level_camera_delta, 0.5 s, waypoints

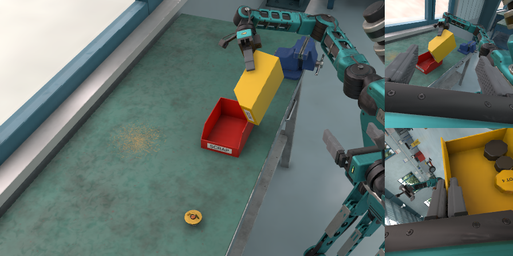R 166 880 1285, 6 41 -91, 28 86 41, 7. L 323 699 759, -21 7 97, 98 3 21, 94. Camera 1161, -2 66 75, 100 3 0

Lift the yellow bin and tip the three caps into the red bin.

R457521538474521467493 L500500500
